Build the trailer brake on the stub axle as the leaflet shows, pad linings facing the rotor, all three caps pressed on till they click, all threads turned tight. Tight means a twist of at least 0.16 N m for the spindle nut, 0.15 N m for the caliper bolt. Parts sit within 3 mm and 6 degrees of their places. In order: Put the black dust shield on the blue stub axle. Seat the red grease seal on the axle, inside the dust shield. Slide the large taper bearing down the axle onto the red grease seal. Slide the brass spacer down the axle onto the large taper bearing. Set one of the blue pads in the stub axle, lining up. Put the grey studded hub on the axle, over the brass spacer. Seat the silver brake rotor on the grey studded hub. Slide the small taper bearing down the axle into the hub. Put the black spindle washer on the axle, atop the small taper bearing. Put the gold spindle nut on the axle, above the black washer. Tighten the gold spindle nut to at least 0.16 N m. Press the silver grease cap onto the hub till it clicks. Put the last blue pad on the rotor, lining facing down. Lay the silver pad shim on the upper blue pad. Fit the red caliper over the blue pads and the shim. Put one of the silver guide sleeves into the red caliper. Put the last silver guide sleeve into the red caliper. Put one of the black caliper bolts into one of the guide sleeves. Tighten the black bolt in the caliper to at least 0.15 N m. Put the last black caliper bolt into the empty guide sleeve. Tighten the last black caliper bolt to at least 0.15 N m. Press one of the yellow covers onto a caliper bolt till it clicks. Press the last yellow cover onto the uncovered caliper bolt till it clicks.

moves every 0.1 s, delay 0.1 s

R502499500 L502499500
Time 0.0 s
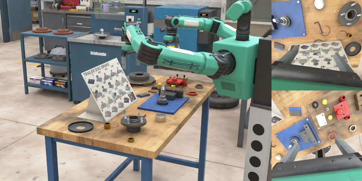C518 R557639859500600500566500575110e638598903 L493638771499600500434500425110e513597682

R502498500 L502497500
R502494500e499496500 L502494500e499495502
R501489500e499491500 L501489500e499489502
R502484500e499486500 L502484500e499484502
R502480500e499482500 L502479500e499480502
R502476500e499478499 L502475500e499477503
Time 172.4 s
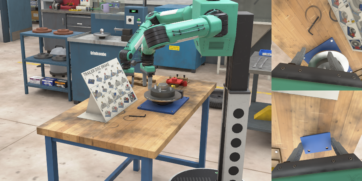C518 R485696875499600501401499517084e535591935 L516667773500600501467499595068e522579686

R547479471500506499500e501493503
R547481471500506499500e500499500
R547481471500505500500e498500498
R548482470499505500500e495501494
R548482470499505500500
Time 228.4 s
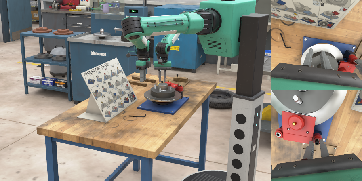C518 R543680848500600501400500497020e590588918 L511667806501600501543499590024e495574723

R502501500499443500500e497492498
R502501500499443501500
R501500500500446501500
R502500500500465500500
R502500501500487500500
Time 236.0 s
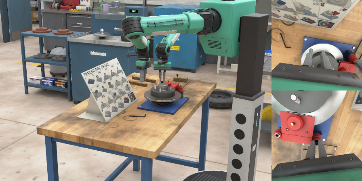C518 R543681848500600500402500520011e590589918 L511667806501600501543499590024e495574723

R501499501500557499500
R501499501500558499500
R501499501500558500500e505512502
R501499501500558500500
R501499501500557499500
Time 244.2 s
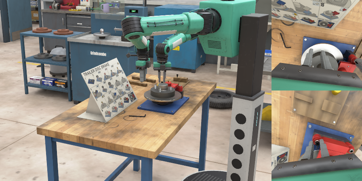C518 R542681849500600500600500503020e600611920 L511667806501600501543499590024e495574723

R501497501500444500500
R502498500500443500500e491482500
R502498500500443500500
R502499499500442501500
R501499499500442500500e493485498
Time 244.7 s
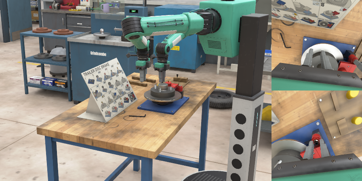C518 R543681849500600500557500582020e596602920 L511667806501600501543499590024e495574723

R502499500500442500500
R501499501500442500500e493486497
R502499500500442500500
R501498500499442501500e494485498
R502499500499442500500
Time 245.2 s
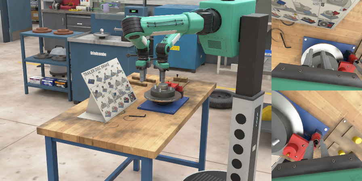C518 R542681849501600500457500590020e593595919 L511667806501600501543499590024e495574723

R501499500500443500500
R502500500500442501500e495489497
R501499500500443501500
R502499500500443500500
R501499500500442500500e496490497
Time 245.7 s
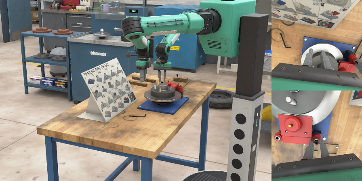C518 R543681848500600500400500508020e590588918 L511667806501600501543499590024e495574723

R502501500500442501500
R502501500500442501500
R501501500500446500500e496493496
R501500501500465500500
hold
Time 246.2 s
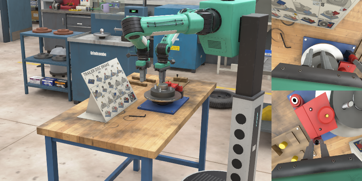C518 R543681848500600501442501419020e588584916 L511667806501600501543499590024e495574723

hold
R502499500500500500481
hold
R502499500500500500500
hold
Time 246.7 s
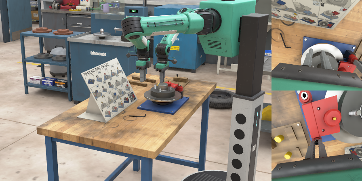C518 R542682848500600501452500412012e588583916 L511667806501600501543499590024e495574723

R502499500500504500500
R502499500500523500500
R501499500500544500500
R501499500500555500500e503509502
R501499500500558500500
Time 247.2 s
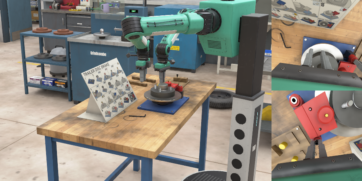C518 R542681848500600501427500432011e588585917 L511667806501600501543499590024e495574723

R501500500500558500500e503509502
R500500500500558500500
R500500500500558500500
R500500500500558500500e504511502
R500500500500558500500
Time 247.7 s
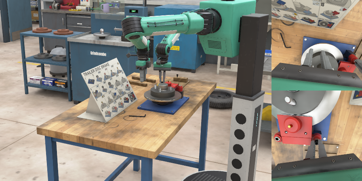C518 R543681848500600501404500530011e590590918 L511667806501600501543499590024e495574723

R499500500500558500500
R499500500500558500500e506513503
R499500501500558500500
R499500501500558500500
R499500501500558500500e507515502
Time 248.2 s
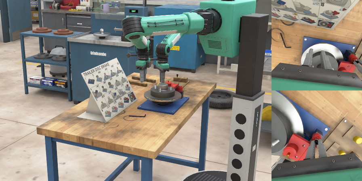C518 R543682848501600500477500597011e593596919 L511667806500600501543499590024e495574723

R499500501500558501500
R499500501500558501500e506513501
R499500502500558501500
R499499502500558500500
R499499502500558500500
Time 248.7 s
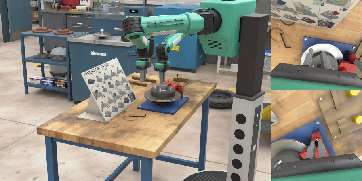C518 R543682848501600499573500568011e597604920 L511667806501600501543499590024e495574723

R499499502501554500500e506514499
R500499502501535501500
R500499502501514501500
hold
hold
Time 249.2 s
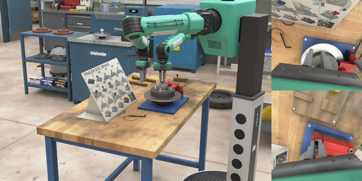C518 R543682848500600499600500502011e600610920 L511667806501600501543499590024e495574723

R500499502500499501510
R500499502500499501509
hold
hold
R501500500501496500500
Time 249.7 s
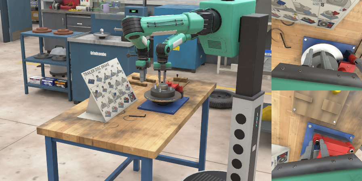C518 R542682849500600499600500502020e600610920 L511667807501600501543499590024e495574723

R501499500501477500500
R502498500500456500500e493486500
R502497500500445501500
R501497500500442501500e491480500
R502498500500441500500
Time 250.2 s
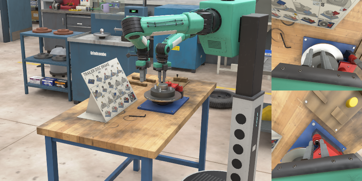C518 R542681849500600500586500552020e598606920 L511667806501600501543499590024e495574723

R502498500500442500500
R502499500499442500500e493486498
R501499500500442500500
R501499500500443500500
R502499500500443500500e494488497
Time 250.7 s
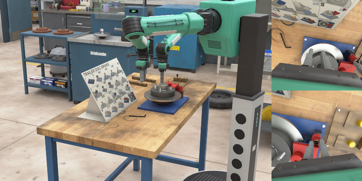C518 R542681848500600500497500600020e594597920 L511667806501600501543499590024e495574723

R501499500499443501500
R502499500500442501500e494487497
R502499500500442500500
R501499500500443500500e494488496
R501499500500442500500
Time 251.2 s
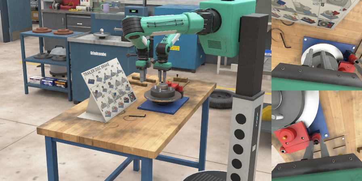C518 R543681848501600500412500548020e591591919 L511667806501600501543499590024e495574723

R502499500500442501500
R502500500499442501500e496490497
R501500500500442501500
R501501500500442500500
R501501500500447500500
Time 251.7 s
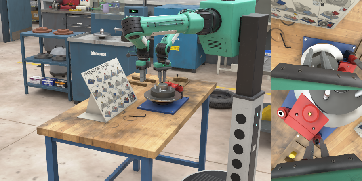C518 R542681848500600500415500447020e589585917 L511667806501600501543499590024e495574723

R502500501500466500500
Re498497498
R502499500500498500500
R501499499500500501481
hold
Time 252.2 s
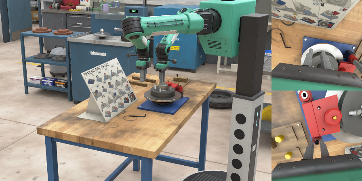C518 R543682848500600501452501412020e588583916 L511667806501600501543499590024e495574723

R501499500500500500500
hold
R501499500500504500500
R501499500500522500500
R501499500500541500500
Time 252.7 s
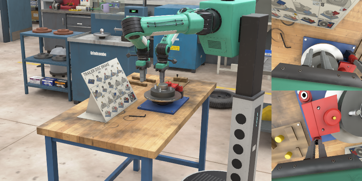C518 R542681848500600501450501413011e587583916 L511667806501600501543499590024e495574723

R501499500500551500500e502508501
R501499500500554500500
R501499500500555500500
R501499500500554500500e504509503
R501499500500554500500
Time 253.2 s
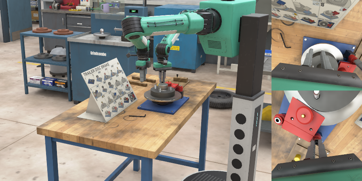C518 R543682848500600501402500482011e589588918 L511667806501600501543499590024e495574723

R500499500500555500500
R500499500500554500500e504511502
R500499500500554500500
R500499500500554500500
R500499500500555500500e505514501
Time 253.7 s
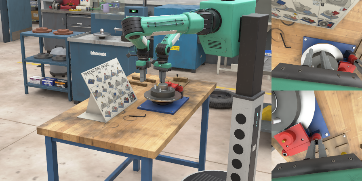C518 R543682848501600500430500572011e591593919 L511667806501600501543499590024e495574723

R499499500500554500500
R499499500500554500500e505512501
R499499500500554500500
R499499500500551500500
R499499501500533501500
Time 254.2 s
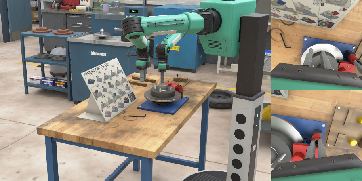C518 R543682848501600500521500598011e594600919 L511667806501600501543499590024e495574723

hold
hold
R499499501500500501500
R499499501500504501500e499498500
R499499501500525501500e501503500
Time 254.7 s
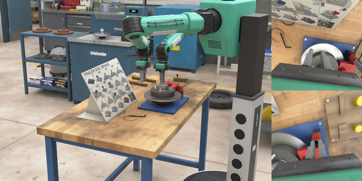C518 R543682848501600500548500587011e596602920 L511667806501600501543499590024e495574723

R499499501500546501500
R499499501500552501500
R499499501500547500500e506514499
R499499501500538500500
R499499501500531501500
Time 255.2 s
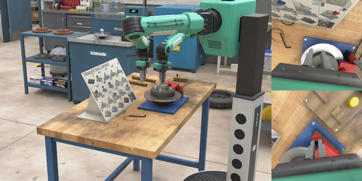C518 R543682848501600499593500538011e598607920 L511667806501600501543499590024e495574723

R499499501501524501500
R499499500500519501500
R500499500500517501500e501503499
R500499500500515501500
R499499499500509500500
